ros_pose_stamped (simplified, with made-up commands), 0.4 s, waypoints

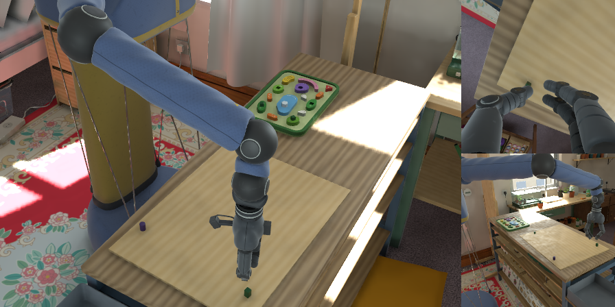R 918 -553 82, -1 0 -100, -49 87 1, 18, tips 0 -21 177, 15 20 178, -15 20 178. Base. Camera 1455 -1329 1185, -47 62 -63, 79 61 1
pose: {position: {x: 0.9182, y: -0.5533, z: 0.0821}, orientation: {x: 0.251, y: -0.968, z: -0.003, w: 0.003}}
gripper: {position: 0.0182}
thumb: {thumb_x: 0.0000, thumb_y: -0.0211, thumb_z: 0.1768}
index: {index_x: 0.0152, index_y: 0.0195, index_z: 0.1780}
middle: {middle_x: -0.0152, middle_y: 0.0196, middle_z: 0.1779}
base: {forward: 0.0000, left: 0.0000, turn_left: 0.000}

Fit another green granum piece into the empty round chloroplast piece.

pose: {position: {x: 0.9303, y: -0.5761, z: 0.0676}, orientation: {x: 0.251, y: -0.968, z: 0.002, w: 0.000}}
gripper: {position: 0.0187}
thumb: {thumb_x: 0.0000, thumb_y: -0.0214, thumb_z: 0.1770}
index: {index_x: 0.0152, index_y: 0.0199, index_z: 0.1781}
middle: {middle_x: -0.0152, middle_y: 0.0200, middle_z: 0.1780}
base: {forward: 0.0002, left: 0.0006, turn_left: 0.000}
